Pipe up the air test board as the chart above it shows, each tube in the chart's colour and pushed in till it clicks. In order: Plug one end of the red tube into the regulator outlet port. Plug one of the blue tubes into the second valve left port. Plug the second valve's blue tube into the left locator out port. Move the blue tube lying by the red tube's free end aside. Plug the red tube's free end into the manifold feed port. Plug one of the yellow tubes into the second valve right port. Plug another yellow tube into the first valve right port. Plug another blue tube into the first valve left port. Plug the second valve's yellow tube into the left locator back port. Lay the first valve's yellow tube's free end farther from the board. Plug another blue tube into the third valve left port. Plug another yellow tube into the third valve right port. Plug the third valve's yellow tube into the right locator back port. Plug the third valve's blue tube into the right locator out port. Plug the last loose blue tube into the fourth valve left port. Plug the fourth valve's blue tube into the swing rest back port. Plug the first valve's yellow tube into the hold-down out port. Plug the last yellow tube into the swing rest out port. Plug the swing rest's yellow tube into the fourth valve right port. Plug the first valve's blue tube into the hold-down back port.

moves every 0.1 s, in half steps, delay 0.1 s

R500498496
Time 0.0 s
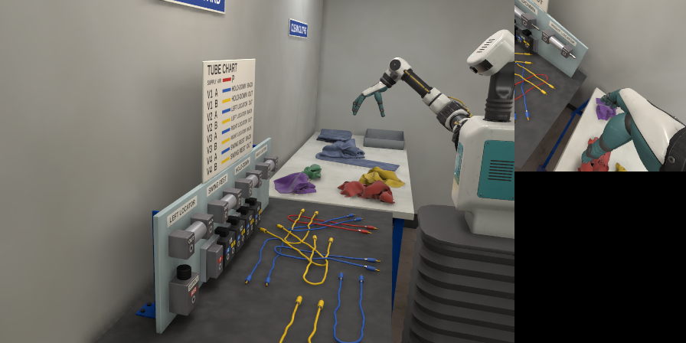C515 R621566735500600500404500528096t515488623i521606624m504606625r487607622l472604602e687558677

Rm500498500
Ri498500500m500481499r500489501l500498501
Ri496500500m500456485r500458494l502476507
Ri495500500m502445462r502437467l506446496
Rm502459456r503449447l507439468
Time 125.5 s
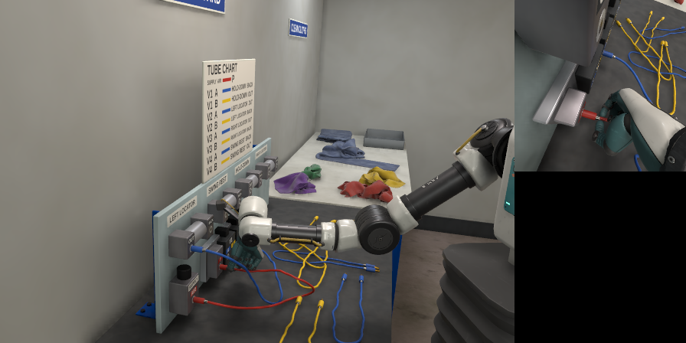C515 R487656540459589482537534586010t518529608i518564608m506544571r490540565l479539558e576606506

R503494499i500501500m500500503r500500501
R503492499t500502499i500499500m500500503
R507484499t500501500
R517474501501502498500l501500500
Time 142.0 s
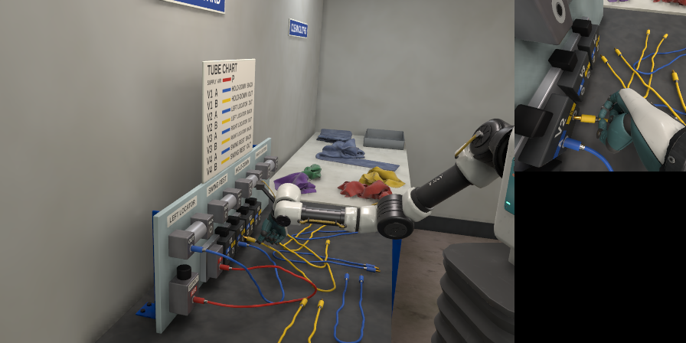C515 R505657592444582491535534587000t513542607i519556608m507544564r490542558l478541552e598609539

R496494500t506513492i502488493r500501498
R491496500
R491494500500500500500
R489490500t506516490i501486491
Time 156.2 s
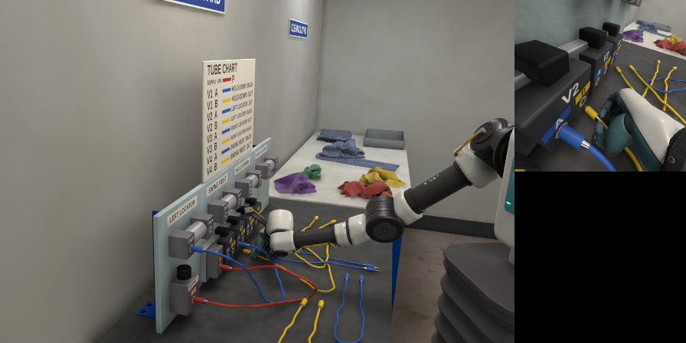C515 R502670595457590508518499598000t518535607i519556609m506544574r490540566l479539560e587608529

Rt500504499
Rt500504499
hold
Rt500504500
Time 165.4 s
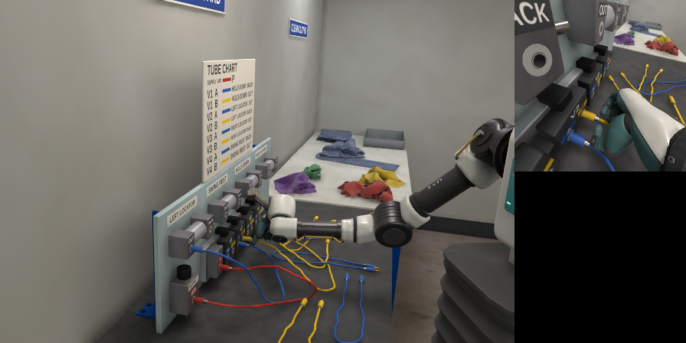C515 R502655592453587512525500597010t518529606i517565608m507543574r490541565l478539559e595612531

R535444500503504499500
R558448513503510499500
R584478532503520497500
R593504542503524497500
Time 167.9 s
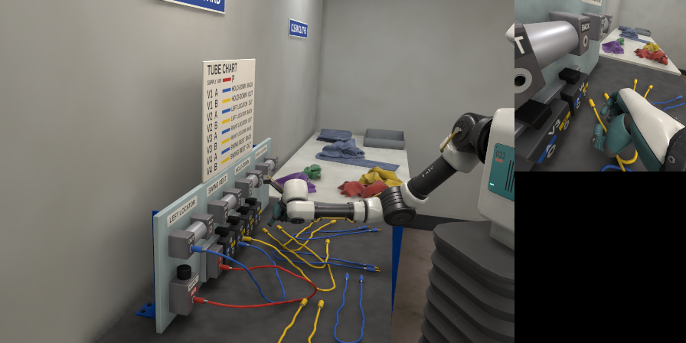C515 R515650622456588517529496596010t518530606i517565608m507543574r490540566l478539559e609614576

B496490506
hold
hold
hold
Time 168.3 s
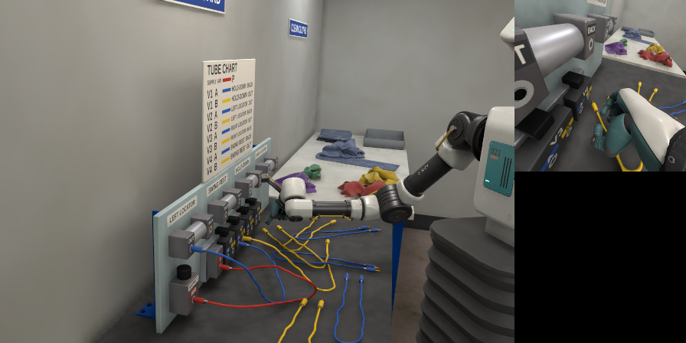C515 R514649623456588517528496596010t518530606i517565608m507543574r490540566l478539559e609614579

hold
hold
hold
hold
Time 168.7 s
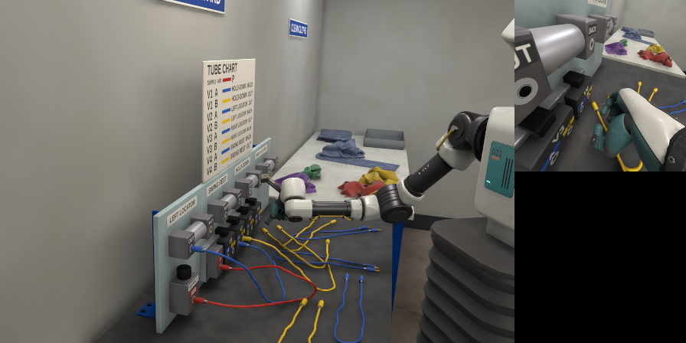C515 R514650623456588517528496596010t518530606i517565608m507543574r490540566l478539559e609614579

hold
R511496520498504499500
R521500547496508498500
R530506575495514496500
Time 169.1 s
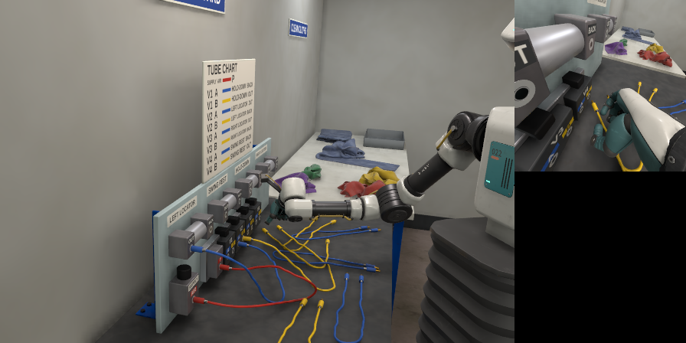C515 R516650627457589517530497595010t518530606i517565608m507543574r490540566l478539559e609612581

R533514583494516495500
R521526560495512498500
R506536529
R498532505
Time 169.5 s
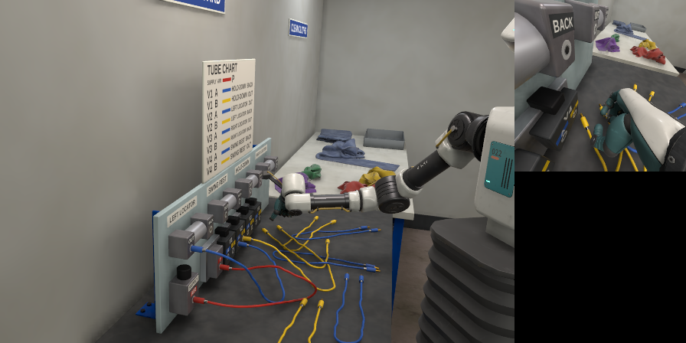C515 R520656640460590517538500593010t518530606i517565608m507543574r490540566l478539559e608609585

R496518498
hold
R501500498499500502500
hold
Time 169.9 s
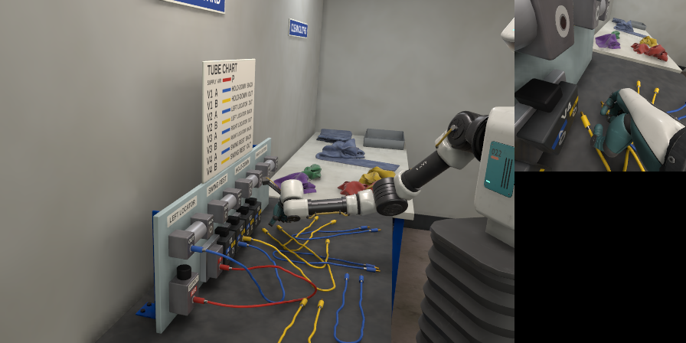C515 R519658640460590517538499593010t518530606i517565608m507543574r490540566l478539559e607610583

hold
hold
R493510497
R484526497501502498500
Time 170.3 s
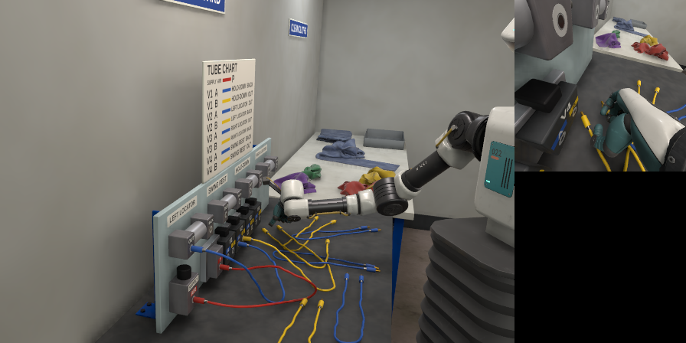C515 R519659640459590517538500593010t518530606i517565608m507543574r490540566l478539559e606610582

R478542495501504498500
R480546495500504500500
R489538495
R497522497
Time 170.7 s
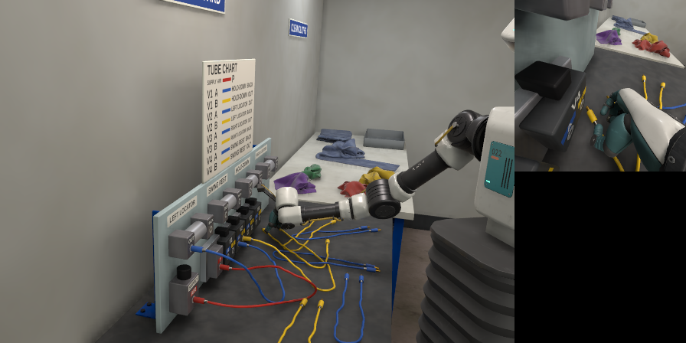C515 R515667640460590517540500592010t518530606i517565608m507543574r490540566l478539559e597609574

R503508497
hold
hold
hold
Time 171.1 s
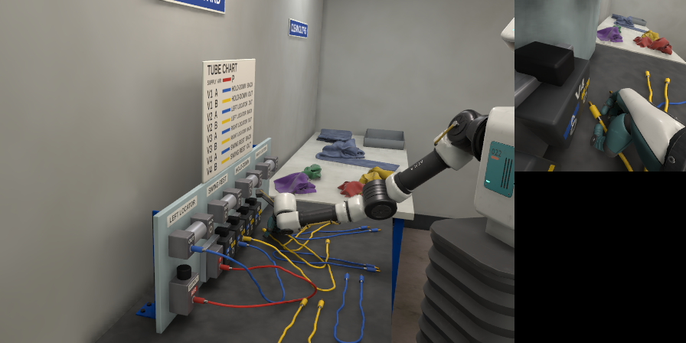C515 R515670640460590517540500592010t518530606i517565608m507543574r490540566l478539559e596609574

Rt500504500i501495500
hold
Rt500504500i501495500
Ri501495500
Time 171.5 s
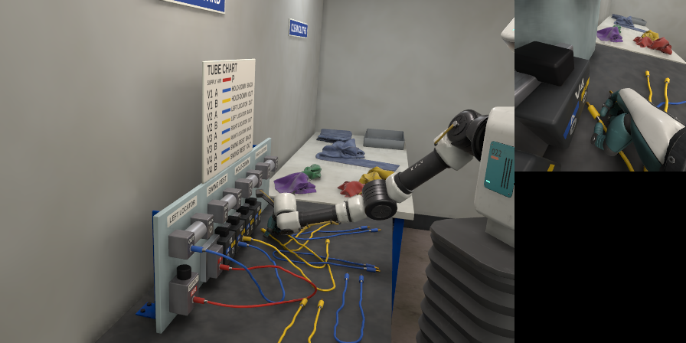C515 R515670640460590517540500592004t518533606i518560608m507543574r490540566l478539559e596609574

Ri499500500
Rt499502500i499501500
Rt499503500
Rt500503500i500501500
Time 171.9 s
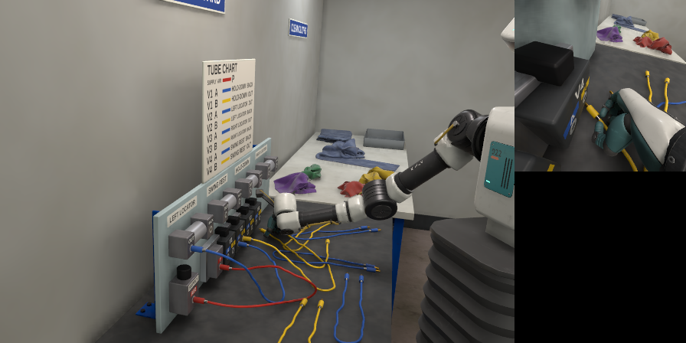C515 R515670639460590517540500592002t517535606i518560608m507543574r490540566l478539559e596609574

Rt500503500
Rt500503500
hold
hold
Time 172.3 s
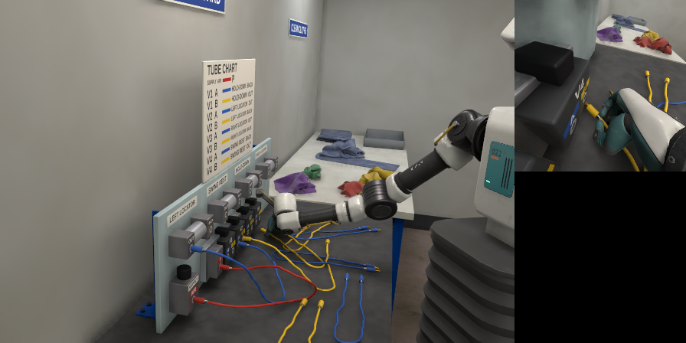C515 R515670639460590517540500592000t517538607i518561608m507543574r490540566l478539559e596609574

hold
Rt500503500
hold
Rt500503500
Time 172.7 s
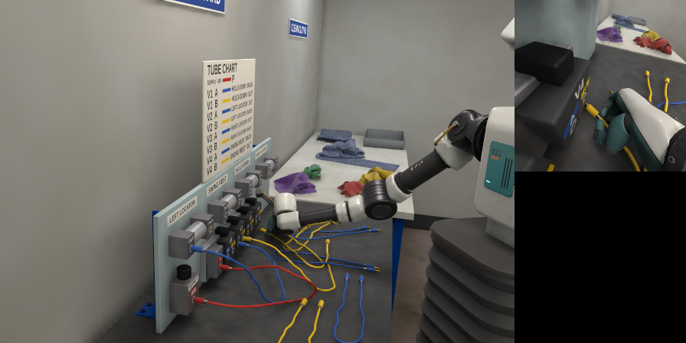C515 R515670640460590517540500592000t518540607i518561608m507543574r490540566l478539559e596609574

Rt500503499
Rt500504499
hold
hold
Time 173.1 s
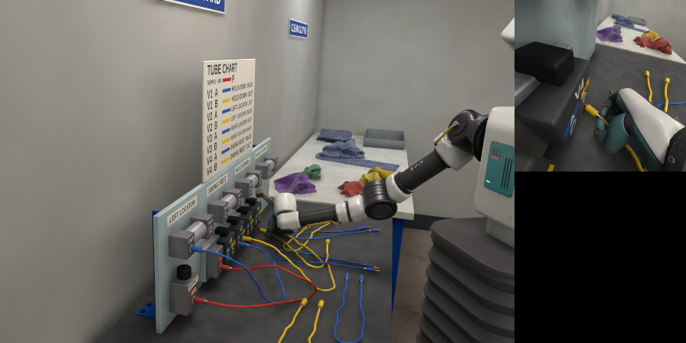C515 R515670640460590517540500592000t517542607i518562608m507543574r490540566l478539559e596609574

Rt500504499
hold
Rt500504499
Rt501503498i501495498
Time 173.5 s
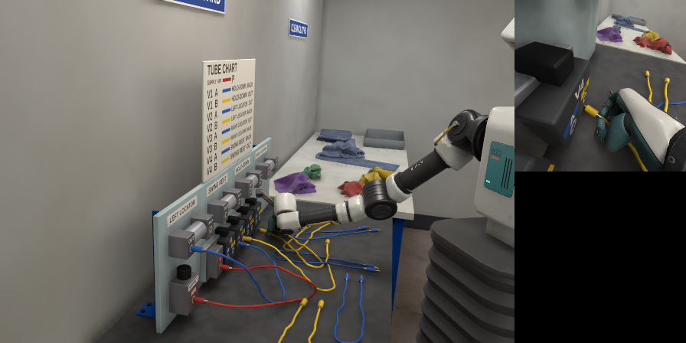C515 R515670640460590517540500592000t517543607i518562609m507543574r490540566l478539559e596609574

R503494497t502503497m500500499r500500498l501500499
R503488497t502504497i501494497m500500497r500500497l501501498
R508482497
R521480492t501505497i501494497m500500497r500500497l500500498
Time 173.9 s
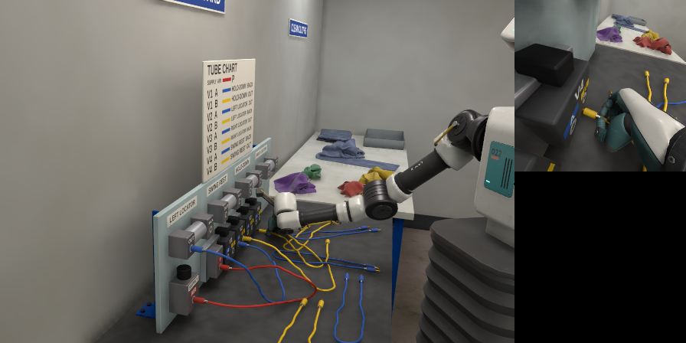C515 R515668639460590517540500592000t517544606i518561608m507543571r490540563l479540557e597610574

R535478485t501504498i501496498r500501498l500500498
R540472479
R538462475i500496498
R527454475
